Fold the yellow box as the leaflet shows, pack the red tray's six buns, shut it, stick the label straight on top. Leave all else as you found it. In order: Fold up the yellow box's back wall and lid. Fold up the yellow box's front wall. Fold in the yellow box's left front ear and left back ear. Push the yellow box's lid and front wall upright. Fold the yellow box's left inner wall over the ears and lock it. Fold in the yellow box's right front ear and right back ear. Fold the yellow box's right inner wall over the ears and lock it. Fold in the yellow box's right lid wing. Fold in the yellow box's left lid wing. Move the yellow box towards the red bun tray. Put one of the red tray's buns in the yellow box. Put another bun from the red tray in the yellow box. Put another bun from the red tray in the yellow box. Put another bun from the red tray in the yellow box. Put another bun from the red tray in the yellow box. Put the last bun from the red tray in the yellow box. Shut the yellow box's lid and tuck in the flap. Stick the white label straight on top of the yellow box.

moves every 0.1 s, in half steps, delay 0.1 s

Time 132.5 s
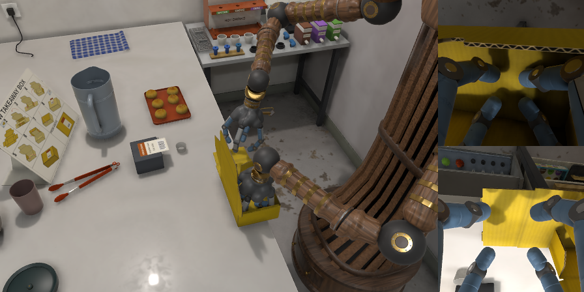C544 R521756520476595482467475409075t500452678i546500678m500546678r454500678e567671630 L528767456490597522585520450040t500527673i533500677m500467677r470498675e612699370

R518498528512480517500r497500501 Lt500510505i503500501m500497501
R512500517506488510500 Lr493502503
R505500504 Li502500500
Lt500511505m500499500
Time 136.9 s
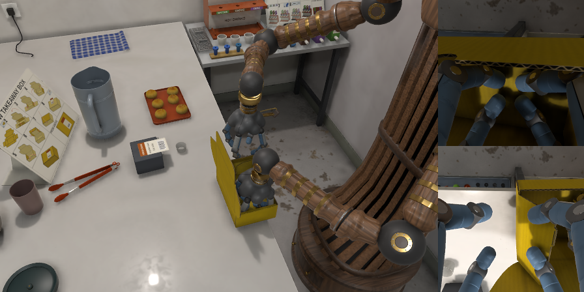C544 R523738495495600499451496413071t500454679i541501677m500545678r455500679e551684596 L528768455490597521585520450027t500521669i525500674m500475674r477498672e612700370

R501502498 L502502505498492499500t500515508i509500503m500491503r487502506
R489506490500496500500i506501502 L502506505496490498500t500516508i510500503m500490503r486501506
R479512479500492500500i505501502e485492480 L500512504496492498500t500516507i508500503m500492503r487500505
R483520474e485494475 L503514504498494499500t500517508i505500502r486500506
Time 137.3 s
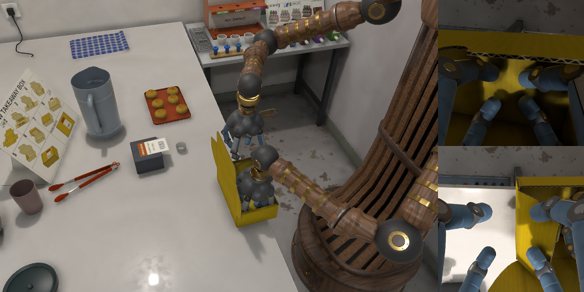C544 R521739494496600498453497412071t500454679i545500679m500545678r455500679e550684595 L527767455490598518587518455042t500526673i535500677m500465678r471500674e611699371

R492526474i504502501 Lt500519508r485500506
R494528475 Lt500521509r483500506
R491530478 L504516502t500522509r482499506
R486538482i502503500 Lt500524509r482498506
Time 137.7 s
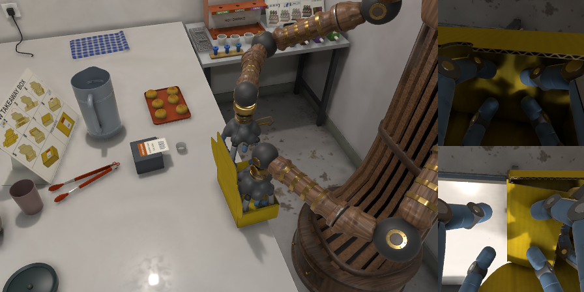C544 R518745488496600499454497411071t500454679i547499679m500545678r455500679e548684590 L527767456490598517588517456048t500529674i538500679m500462679r467501676e610699372

R486548487i501503500 Lt500525509r483498506
R492554494i499502500 Lt500526509r483498506
R498556499 Lt500527509
R499556502i498500500e512518499 Lt500528508r484498506
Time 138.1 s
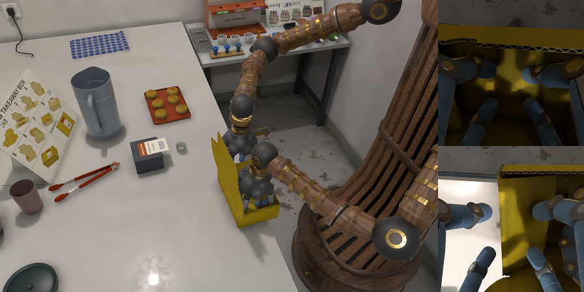C544 R516755486496600498454497411071t500454679i548502679m500545678r455500679e549688587 L527766456490598516588517456051t500532676i538500679m500462679r462501678e609699372

R502554501t500502500i497499500r501500500e510516498 Lt500528508r485497505
R501542503499500502500t500503499i496498499m499497499r503500499 Lt500528507r485497505
R501526503t500506498i492498498m499493498r508500498 Lt500528507
R498512504497500501500 L506526501
